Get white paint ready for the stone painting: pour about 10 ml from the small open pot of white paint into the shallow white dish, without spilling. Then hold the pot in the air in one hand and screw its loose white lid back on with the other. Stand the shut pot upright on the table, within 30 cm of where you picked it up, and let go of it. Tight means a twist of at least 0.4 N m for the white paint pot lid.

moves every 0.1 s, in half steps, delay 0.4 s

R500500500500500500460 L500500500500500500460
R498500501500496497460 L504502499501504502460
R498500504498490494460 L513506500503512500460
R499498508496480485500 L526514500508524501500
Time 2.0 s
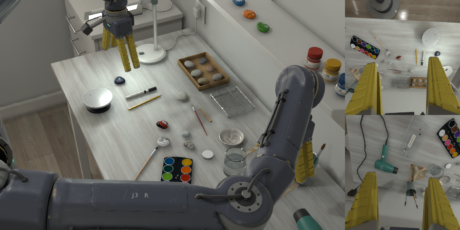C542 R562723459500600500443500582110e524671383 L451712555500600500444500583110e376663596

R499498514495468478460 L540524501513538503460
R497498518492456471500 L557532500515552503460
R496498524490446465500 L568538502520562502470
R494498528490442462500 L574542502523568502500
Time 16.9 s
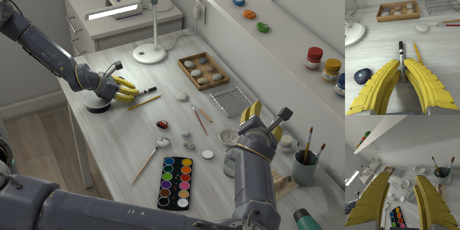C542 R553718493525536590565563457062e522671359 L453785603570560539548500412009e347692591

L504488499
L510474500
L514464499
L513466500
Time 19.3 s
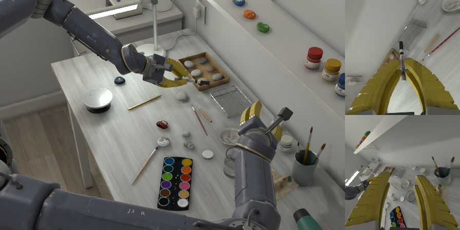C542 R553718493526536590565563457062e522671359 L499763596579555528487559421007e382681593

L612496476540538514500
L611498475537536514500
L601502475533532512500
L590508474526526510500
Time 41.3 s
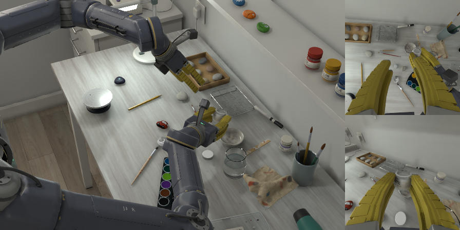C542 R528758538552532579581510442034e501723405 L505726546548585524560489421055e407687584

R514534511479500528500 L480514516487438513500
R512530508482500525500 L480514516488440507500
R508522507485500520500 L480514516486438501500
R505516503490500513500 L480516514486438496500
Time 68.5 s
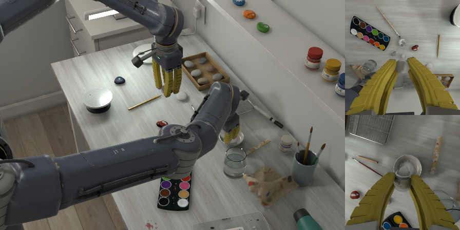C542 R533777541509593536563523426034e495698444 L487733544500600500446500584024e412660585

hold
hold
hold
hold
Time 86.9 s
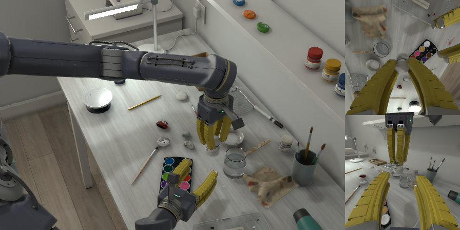C542 R510749473549503587587501451063e495724341 L521745502501600499428500431023e447705540

L500550577502474499500
L498552558502480499500
L500556538502486499500
L501558517
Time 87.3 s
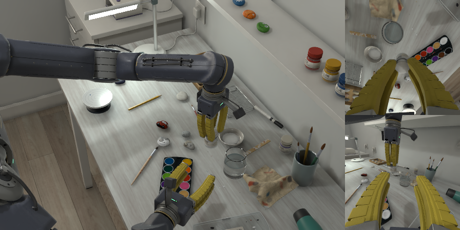C542 R509749471549503587587501451063e495723338 L521754518501600500442500419023e440711545

L499558506
L499552498
L500542497
L500528500500500500500
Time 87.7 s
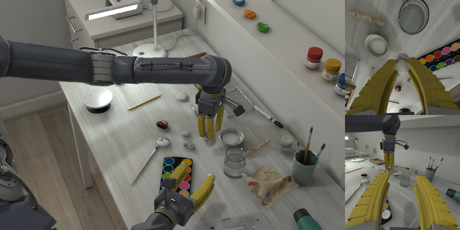C542 R509749471549503587587501451063e494723338 L521766531501600500455501411023e436715546

L498516501
L500508500
L500506500
hold
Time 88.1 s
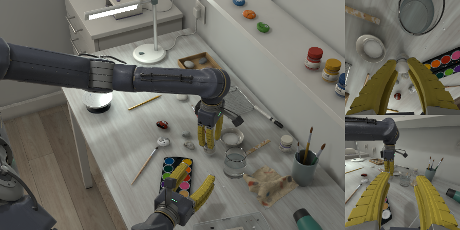C542 R509749471549503587587501451063e494723338 L521776531501600501455501411023e435720544

hold
hold
L500500500
hold
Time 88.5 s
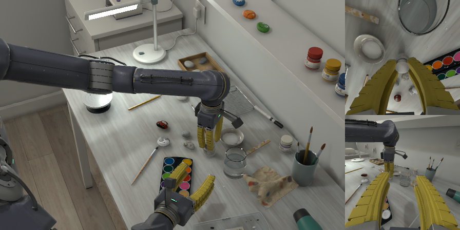C542 R509749471549503587587501451063e494723338 L521777531501600501455501411023e435721543

hold
hold
hold
L500500500500500500530
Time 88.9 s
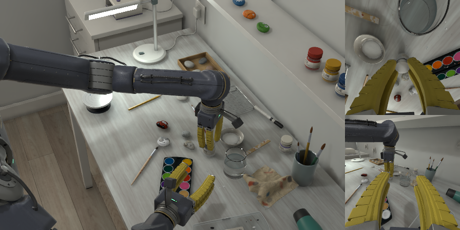C542 R509749471549503587587501451063e494723338 L521777531501600501455501411024e435720543

hold
hold
hold
hold
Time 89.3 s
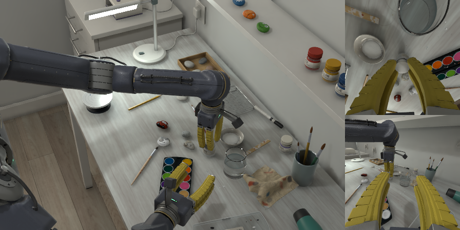C542 R509749471549503587587501451063e494723338 L521777531501600501455501411024e435720543

hold
hold
hold
L500498500500500500529
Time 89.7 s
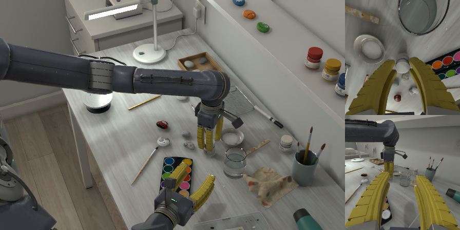C542 R509749471549503587587501451063e494723338 L521777531501600501455501411040e435720543

L500494500
L500480500
L500460500
L500442500
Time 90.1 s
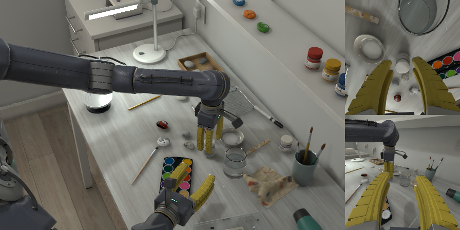C542 R509749471549503587587501451063e494723338 L521777531501600500455501411051e435720543

L502428499
L502422499
L503420500
L500434500
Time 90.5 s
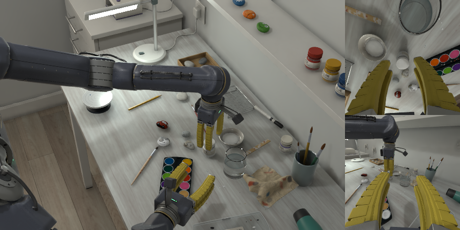C542 R509749471549503587587501451063e494723338 L521772531501600501455501411062e435719544

L500452500
L500472500
L500488500
hold
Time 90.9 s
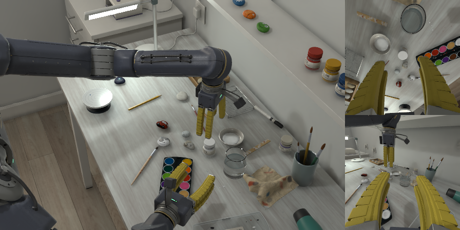C542 R509749471549503587587501451063e494723338 L521756531502600501455501411080e437712549

L500500500
hold
L503500503499498498470
L505502509499494493500
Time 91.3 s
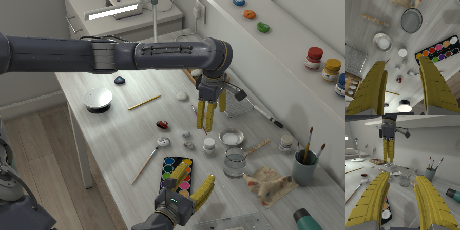C542 R509749471549503587587501451063e494723338 L521751531501600501455501411080e438708551

L509508518500490484500
L517512530500484474500
L526516541498478466500
L530518550496472457500
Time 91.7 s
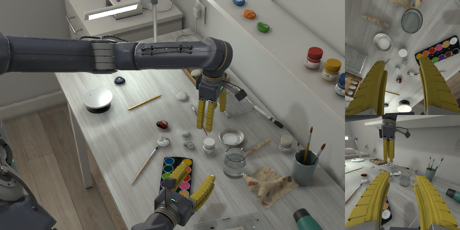C542 R509749471549503587587501451063e494723338 L521751531502600500456501410080e438708551

L533520553498468453500
L534522555498468450500e438562503
L537524555499470452500
L540528555498472453500
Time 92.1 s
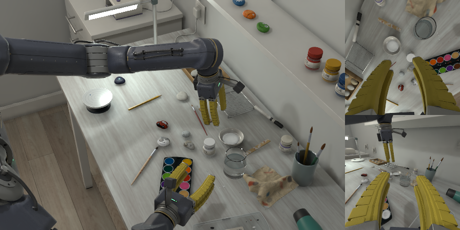C542 R509749471549503587587501451063e494723338 L525753538521598501469507405051e432713553

L546532553499472454500
L548538553498472456500
L550542552499472457500
L550542552499472457500
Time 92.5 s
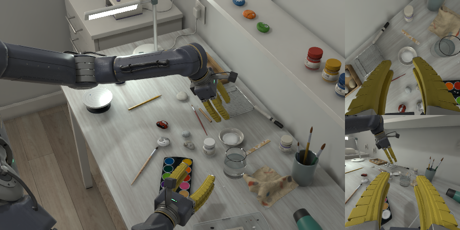C542 R509749471549503587587501451063e494723338 L533758549550586507494512401051e420725554

L549540548499474460500e502538452
L544536544498476463500
L533528535500480469500
L523522522501486479500
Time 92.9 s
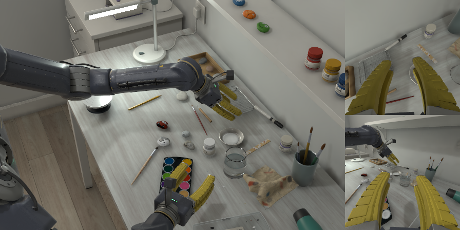C542 R509749471549503587587501451063e494723338 L543765560571568518516508402051e415732551

L513514513500492487500
hold
hold
hold
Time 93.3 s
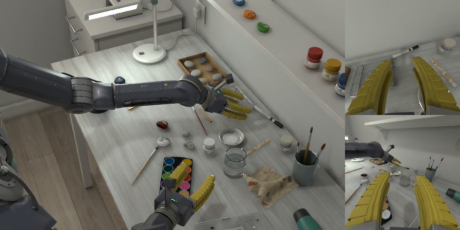C542 R509749471549503587587501451063e494723338 L551772569581551529532502405051e417738542

hold
L507498502499500498500
L514498504497500497500
L524496511496500495500
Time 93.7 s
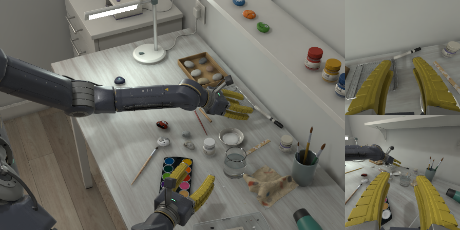C542 R509749471549503587587501451063e494723338 L552773570583548530535500406051e418739539

L531494516493500495500
L536492519492500493500
L539492520492502493500
L539494517492502493500
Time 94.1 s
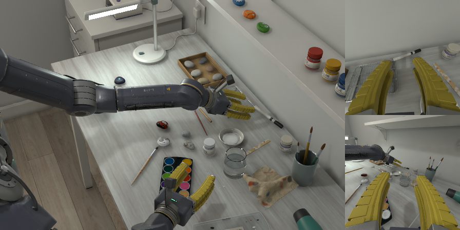C542 R509749471549503587587501451063e494723338 L554773571583547530535498406051e419738539

L537494517493500495500
L530500512495500497500
L523502510
L516506507499500498500
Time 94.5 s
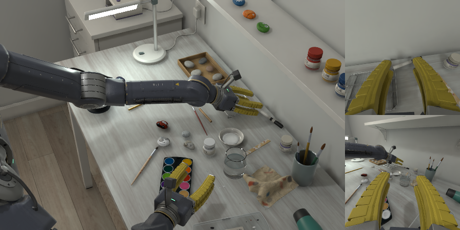C542 R509749471549503587587501451063e494723338 L561772575586544527534492406051e427731540

L513510503
L511512501
L510510502
L505508503
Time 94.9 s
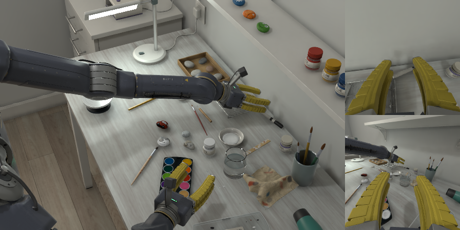C542 R509749471549503587587501451063e494723338 L567771577587543525533488406051e435723540

L504508502
L501506502
L500504500
hold
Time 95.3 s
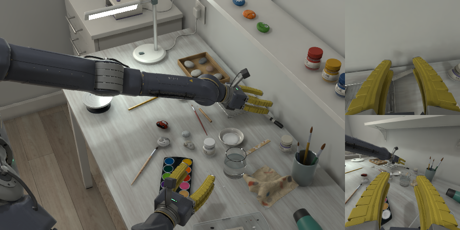C542 R509749471549503587587501451063e494723338 L570774577587543525533488406051e441717537

hold
hold
hold
L503500497
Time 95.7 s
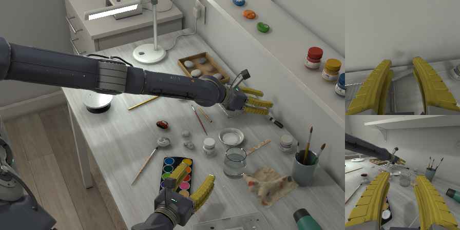C542 R509749471549503587587501451063e494723338 L570775577587543525533488407051e444715536

L503500495
L505500493
L502504496
L502504496
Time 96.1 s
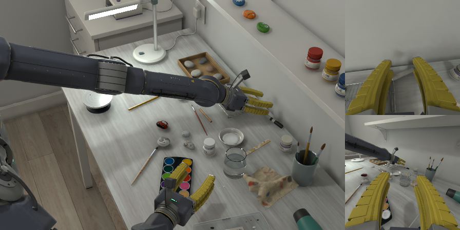C542 R509749471549503587587501451063e494723338 L570775577587543525533488406051e444715536

L499506496
L497506497
L499506498
hold
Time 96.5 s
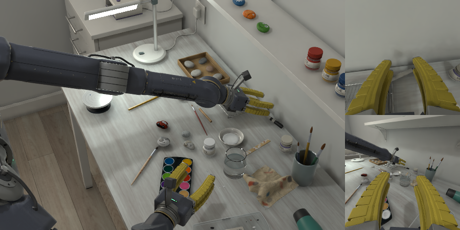C542 R509749471549503587587501451063e494723338 L570775576587543525533488406051e445714535

hold
hold
hold
L500502500
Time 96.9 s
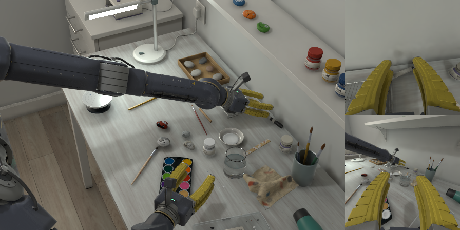C542 R509749471549503587587501451063e494723338 L570776576587543525533488406051e445715534

hold
L500502500
hold
hold
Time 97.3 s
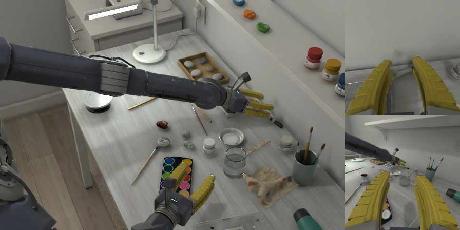C542 R509749471549503587587501451063e494723338 L570776576587543525533488406051e446714534

L497504497
L493504498
L489502499
L487500503
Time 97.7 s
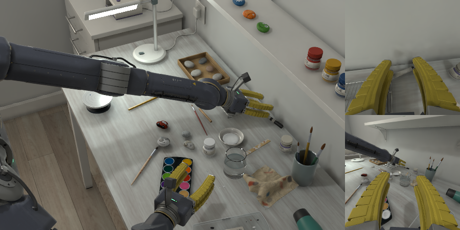C542 R509749471549503587587501451063e494723338 L570777576587543525533488406051e446714533

L486500501e469524520
L484500503
L486500501
L487500500
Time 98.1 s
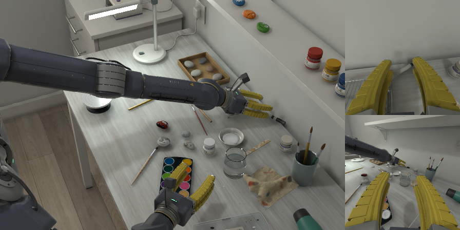C542 R509749471549503587587501451063e494723338 L569777575587543525533488406051e443717535

hold
L496500501
hold
hold
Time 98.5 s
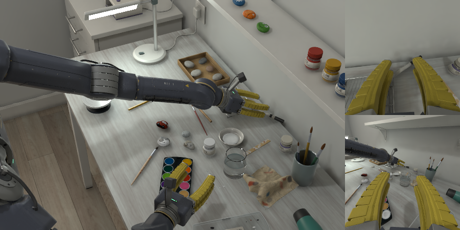C542 R509749471549503587587501451063e494723338 L566776576587543525533488406051e437722538

hold
hold
L500502500
L498502501
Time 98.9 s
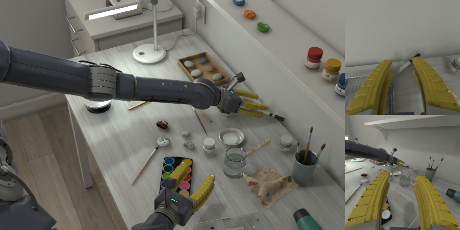C542 R509749471549503587587501451063e494723338 L565776576587543525533488406051e435724539

L494502502
L488502504
L485502507
L485502507
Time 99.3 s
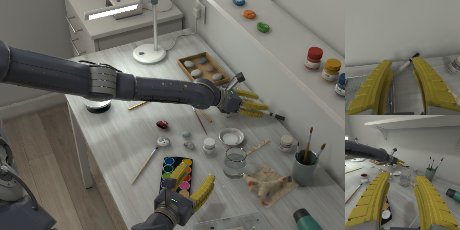C542 R509749471549503587587501451063e494723338 L565776576587543525533488406051e435723539

L485502507
L487502506
L485502507
L489498506
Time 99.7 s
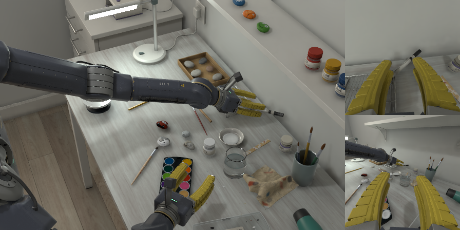C542 R509749471549503587587501451063e494723338 L563776577587543525533488407051e433725540

L493498503
hold
hold
hold
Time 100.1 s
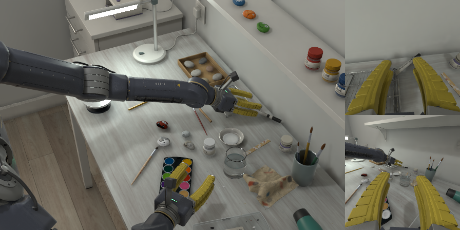C542 R509749471549503587587501451063e494723338 L560777578587543525533488407051e429727543

L499494498503502500500
L497488497507504502474
L495480497512508506500
L492474493516512507500
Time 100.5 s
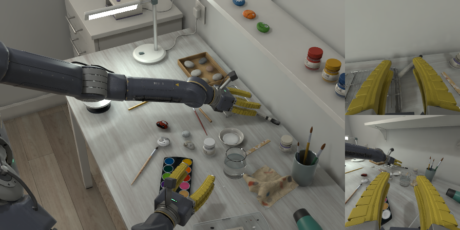C542 R509749471549503587587501451063e494723338 L560777578587543525533488407051e428728543

L492474493520516509500
L495482491523520512500
L500494490525526515500e505448547
L499502493527528517500e515428550
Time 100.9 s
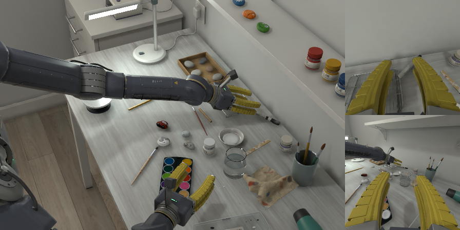C542 R509749471549503587587501451063e494723338 L559774578587543525530495405051e426728545

L498506494527530517500e523416548
L499508493527530517500e531412539
L496506495527528517500e537412527
L498506494527528517500e540416514
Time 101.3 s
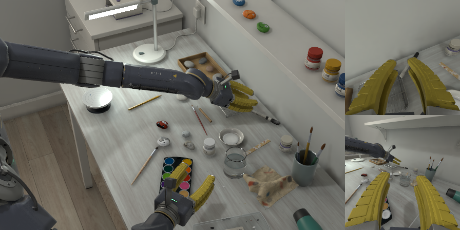C542 R509749471549503587587501451063e494723338 L558771575586547519515514402026e424722553

L498506494525528518500e544420503
L501508492525526518500e551422490
L501508492524524517500
L502514496521520514500
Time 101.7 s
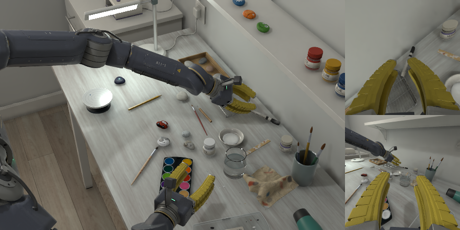C542 R509749471549503587587501451063e494723338 L558772574584554512493533406026e430706560

L503518500514514511500
L504518499512510508500
L507510499509508505500
L503512500
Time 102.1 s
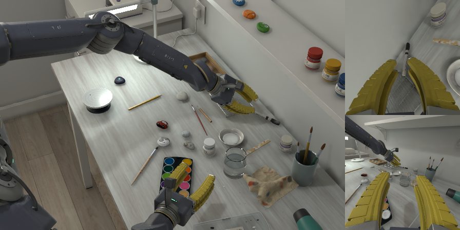C542 R509749471549503587587501451063e494723338 L558774573579561507472547416026e439692559

L503506500503502503500
hold
hold
hold
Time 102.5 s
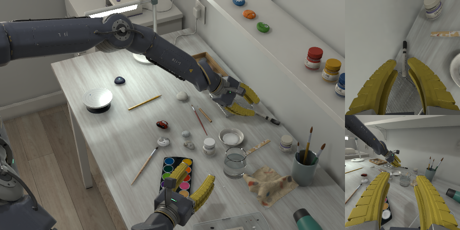C542 R509749471549503587587501451063e494723338 L560777573577564506464551422026e448687551

L501504502499500498497e494512502
L503508503
L504512505497500497500
L505514503496498495500
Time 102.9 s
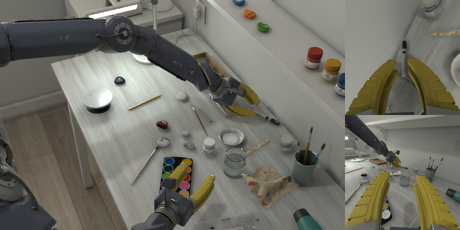C542 R509749471549503587587501451063e494723338 L560778573576564507463552423026e450687548

L505516503496498495500
L505512503
L504510502500500497500
L504508505
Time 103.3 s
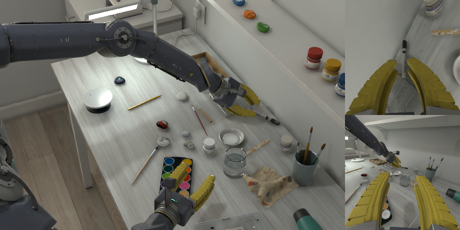C542 R509749471549503587587501451063e494723338 L560779574577563506464551422024e449690547

L501508504
L501504502
L503502500
hold
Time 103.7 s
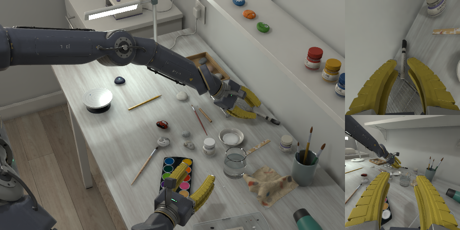C542 R509749471549503587587501451063e494723338 L561781574578562505465551421024e449695544

hold
hold
L498502501
L500502503500500500483
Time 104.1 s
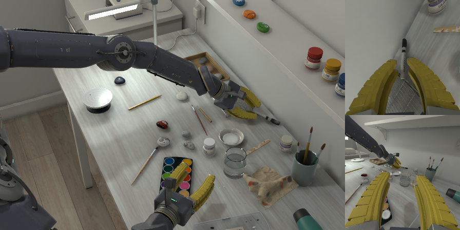C542 R509749471549503587587501451063e494723338 L562782575579561506466551421024e449698542

hold
hold
hold
hold
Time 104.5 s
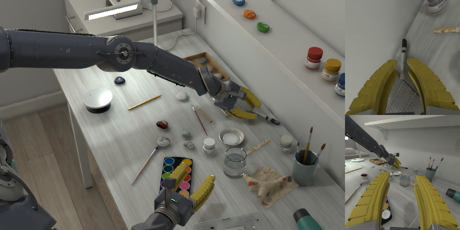C542 R509749471549503587587501451063e494723338 L562782575579561505466551421024e449699542

hold
hold
hold
L500500500500500500497
